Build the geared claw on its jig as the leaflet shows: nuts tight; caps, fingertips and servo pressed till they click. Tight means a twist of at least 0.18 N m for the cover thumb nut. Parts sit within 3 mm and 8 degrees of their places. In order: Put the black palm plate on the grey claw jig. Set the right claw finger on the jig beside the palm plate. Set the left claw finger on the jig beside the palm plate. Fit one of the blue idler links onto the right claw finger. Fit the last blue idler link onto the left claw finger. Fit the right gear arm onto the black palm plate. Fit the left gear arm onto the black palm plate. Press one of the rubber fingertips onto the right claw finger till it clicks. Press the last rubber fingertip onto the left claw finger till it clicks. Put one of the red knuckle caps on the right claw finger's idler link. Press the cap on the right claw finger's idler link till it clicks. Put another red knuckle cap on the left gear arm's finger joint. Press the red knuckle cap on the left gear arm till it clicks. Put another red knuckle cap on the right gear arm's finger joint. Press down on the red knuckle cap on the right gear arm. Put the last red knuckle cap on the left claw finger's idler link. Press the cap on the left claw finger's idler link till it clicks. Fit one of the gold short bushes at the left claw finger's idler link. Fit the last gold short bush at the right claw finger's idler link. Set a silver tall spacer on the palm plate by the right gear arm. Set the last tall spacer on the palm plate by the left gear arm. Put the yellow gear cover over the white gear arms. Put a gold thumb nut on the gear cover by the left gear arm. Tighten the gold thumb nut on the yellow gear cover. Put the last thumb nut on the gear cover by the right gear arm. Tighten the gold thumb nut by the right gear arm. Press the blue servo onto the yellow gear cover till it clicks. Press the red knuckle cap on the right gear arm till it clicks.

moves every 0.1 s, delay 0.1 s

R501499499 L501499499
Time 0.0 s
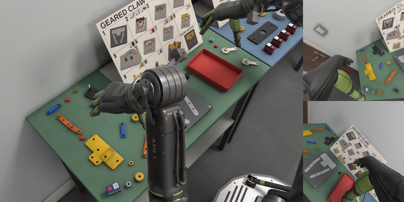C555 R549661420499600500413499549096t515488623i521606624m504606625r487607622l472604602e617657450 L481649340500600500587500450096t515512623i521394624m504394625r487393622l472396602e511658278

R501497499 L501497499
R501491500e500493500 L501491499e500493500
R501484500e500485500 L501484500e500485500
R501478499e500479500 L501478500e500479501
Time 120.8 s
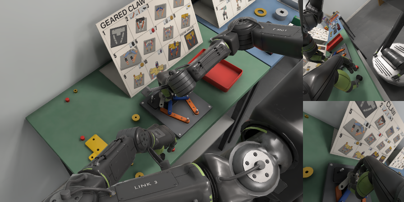C555 R507717405501600502471498596003t519533606i518559608m507545563r490543556l478542551e571669431 L505718350500600500429500429025t515474625i523433625m506433625r490460566l479461560e466628276

R500501500499492499500
R500502500499494500500
R501503500
R501504499
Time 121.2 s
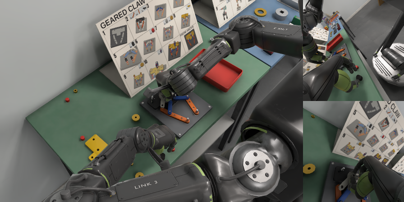C555 R507718405502600501464499593003t518533606i518559609m507545563r490543556l478542551e573668432 L506718350500600500429500429025t515474625i523433625m506433625r490460566l479461560e466628276

R501505500
R501505500500500500500
R501505500
hold
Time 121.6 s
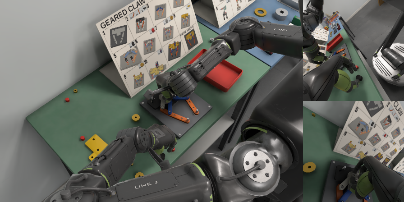C555 R507721405502600501464500593003t518533606i518559609m507545563r490543556l478542551e573670432 L506718350500600500429500429025t515474625i523433625m506433625r490460566l479461560e466628276

hold
R501498499
R501496499
R501496500
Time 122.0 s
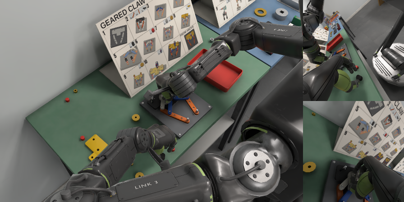C555 R507721405502600501464500593003t518534606i518559609m507545563r490543556l478542551e573670432 L506718350500600500429500429025t515474625i523433625m506433625r490460566l479461560e466628276

R501497500
hold
hold
R501500500500498503500t499503499i501494497
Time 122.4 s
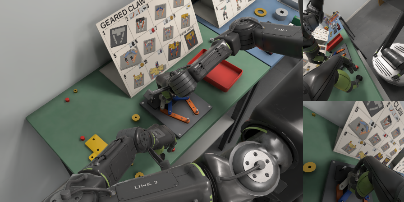C555 R507720405502600501464500593003t518533606i518559609m507545563r490543556l478542551e573669432 L506718350500600500429500429025t515474625i523433625m506433625r490460566l479461560e466628276

R501502499500497506500
R501502499500498504500
hold
R501499499500502500500
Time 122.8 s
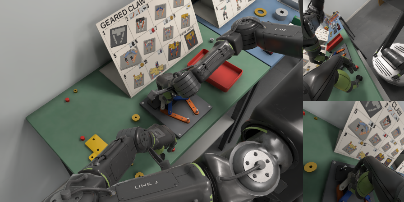C555 R507721405497600501461498592003t518533606i518559609m507545563r490543556l478542551e575670433 L506718350500600500429500429025t515474625i523433625m506433625r490460566l479461560e466628276

R502499499500505500500
hold
R501499500
R501500500500499500500
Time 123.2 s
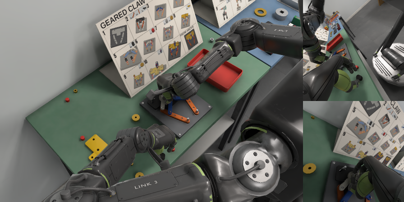C555 R507721405497600501465498594003t517533606i518559609m507545563r490543556l478542551e574671432 L505718350500600500429500429025t515474625i523433625m506433625r490460566l479461560e466628276

R501501500500498500500
R501501499500498500500
R501501499
hold
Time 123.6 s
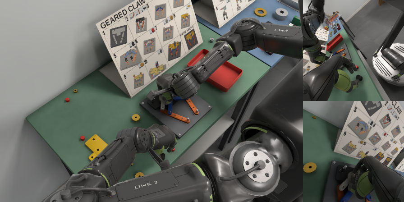C555 R507722405497600501463498593003t517533606i518559609m507545563r490543556l478542551e575671432 L506718350500600500429500429025t515474625i523433625m506433625r490460566l479461560e466628276

hold
hold
Rt500501499i501497498 L501506499e500508500
Rt500499500i500499500e499497501 L501512499e499513500
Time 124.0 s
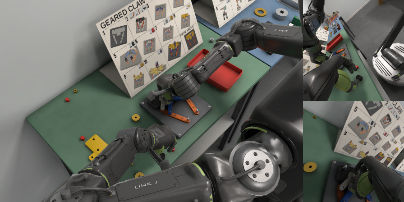C555 R507722405497600501463498593003t517533606i518559609m507545563r490543556l478542551e575671432 L506718350500600500429500429025t515474625i523433625m506433625r490460566l479461560e466628276

Rt500498500i500502500 L501512499e499511500
R501497500t500495501i499504500 L501509500e499508500
R501488500t500494500i499507499m500499503r500499502l500499501 L501507500e499508501
R503477502500499500500t500497500m500499506r500498506l501497503 L502505500e500506500
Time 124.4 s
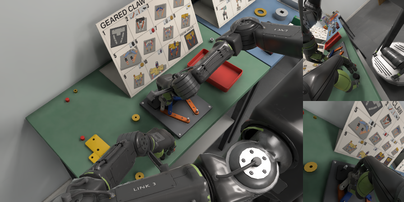C555 R507720405497600501463498593010t517529607i518564609m507544563r490543556l478542551e574669433 L505724349500600500429500429025t515474625i523433625m506433625r490460566l479461560e466634276

R509473508500494500500i500502500m500500506r500499504l500499504 Le500503499
R517476515500488500500m500500506r500497504l500499503
R527485523500480499500i500499500m500500505r500499505l501500505
R534494528499473499500m500500504
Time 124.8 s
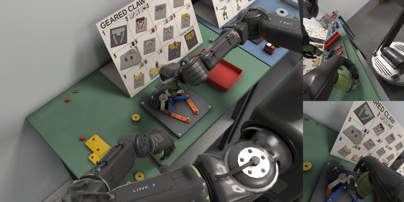C555 R514711411497600501446498584012t517528606i517566608m507544572r490539562l478539556e584663443 L505725349500600500429500429025t515474625i523433625m506433625r490460566l479461560e466635276

R538498531499470499500r500501503l501500504e570478534
R539498531500469499500r500500502e573474526
R537498530500469499500r500500501
R535498528499471499500m500500501
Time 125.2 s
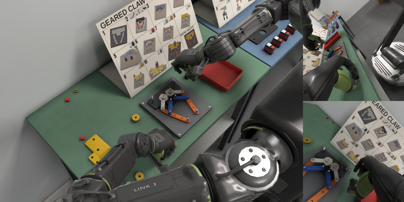C555 R528710423499600500417499556012t517528606i517566608m507544573r490540566l479539559e607655453 L506725350500600500429500429025t515474625i523433625m506433625r490460566l479461560e466635276

R529499523499477499500
R520498517500483500500
R510499509500491500500 L500500500
hold
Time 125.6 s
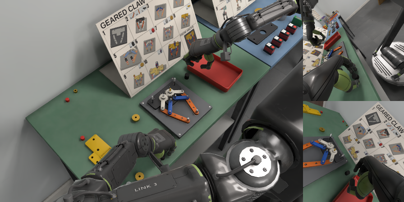C555 R539710432500600500404500527011t517528606i517566608m507544574r490540566l479539560e631647455 L506725350500600500429500429025t515474625i523433625m506433625r490460566l479461560e466635276

hold
R501499499
L501499499
Rt500498504i500504505m499500504
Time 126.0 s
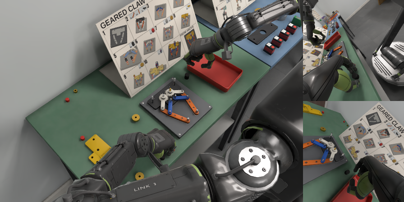C555 R539710432500600500404500527011t517528606i517566608m507544574r490540566l479539560e632647455 L505725350500600500429500429025t515474625i523433625m506433625r490460566l479461560e466635276

Rt500487514i498516515m499504522
Rt501473517i502529516m498526542
Rt499467512i505532509m499551544
Rt499473503i507521501m500552526
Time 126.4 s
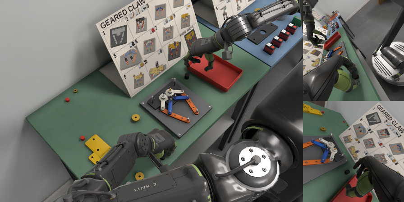C555 R539710432500600500404500527050t518508623i517590625m504557609r490540566l479539560e632647455 L506725350500600500429500429025t515474625i523433625m506433625r490460566l479461560e466635276

Rt497486499i505510499m503537508
Rt498495498m502518500
hold
Lt500494500i500505500m500505500
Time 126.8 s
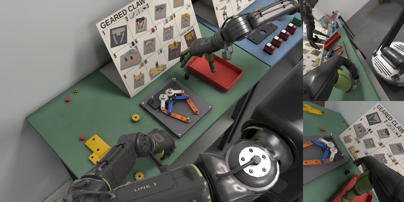C555 R539710432500600500404500527096t515489623i523605624m506606626r490540566l479539560e632647455 L506725350500600500429500429025t515474625i523433625m506433625r490460566l479461560e466635276

Rt500499500
Lt500494500i500505500m500505500
Lt500495500i500505500m500505500
Lt500495500i500505500m500505500
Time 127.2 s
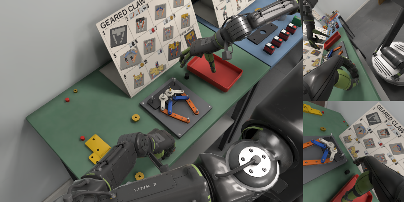C555 R539710432500600500404500527096t515487623i523606624m507606625r490540566l479539560e632647455 L506725350500600500429500429014t515468625i523439625m506438625r490460566l479461560e466635276

Lt500500499i500505500m500501500
Lt500495498i500502499m500502498
Lt501488496i499504498m500505497r500500498l500500498
Lt502482495i499505498m500508497r500500497
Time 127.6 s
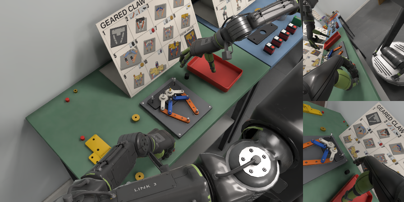C555 R539710432500600500404500527096t515488623i523606624m507606625r490540566l479539560e632647455 L506725350500600500429500429010t515466624i524442625m506440625r490460566l479461559e466635276

Lt501487496i499504498m500506498l501500497
Li499505498m500507497r500500497
Lr500500497l501499498
Lt501489497r500500497l500500498
